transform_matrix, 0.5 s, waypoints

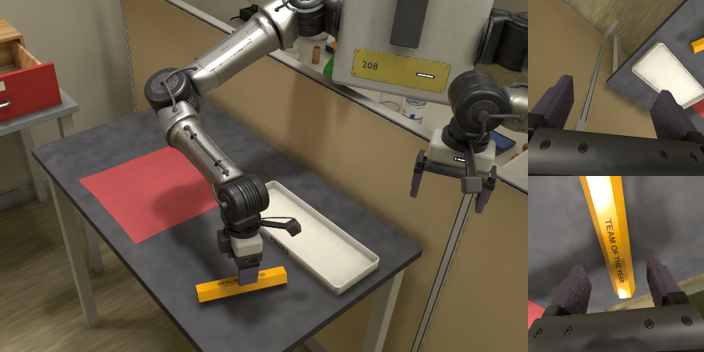R 519 -200 78, 1 0 -100, 79 62 1, 68. L 460 141 327, 0 0 -100, 0 -100 0, 94. Base. Camera 1221 71 876, -76 -25 -60, -34 94 4
right matrix: -0.617 0.787 0.006 0.519 0.787 0.617 0.003 -0.200 -0.001 0.006 -1.000 0.078; gripper: 0.068
left matrix: 1.000 0.000 0.000 0.460 0.000 -1.000 0.000 0.141 0.000 0.000 -1.000 0.327; gripper: 0.094
base: 0.000 0.000 0.000

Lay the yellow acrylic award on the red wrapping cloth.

right matrix: -0.617 0.787 -0.007 0.518 0.787 0.617 -0.004 -0.200 0.001 -0.008 -1.000 0.018; gripper: 0.028
